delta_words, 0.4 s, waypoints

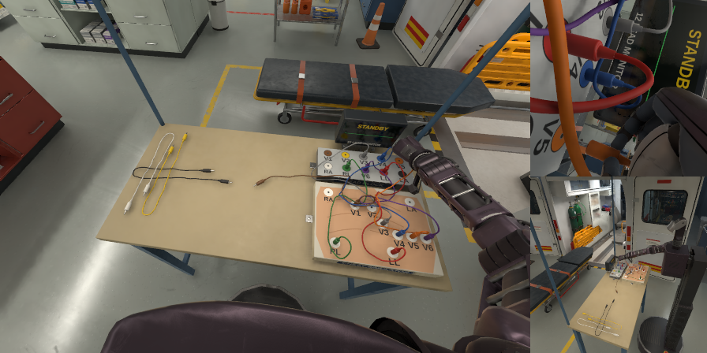R 472 557 467, 62 54 57, -67 0 74, 4, tips 15 24 92, 16 43 93, 6 38 52, -8 36 47, -18 35 43. Base. Head 8 57. Camera 1491, 0 84 54, 100 0 0

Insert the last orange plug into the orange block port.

R left 1 down 2 tipaway 0 close 4t500505496i503488491r500499500l501499501 E500500
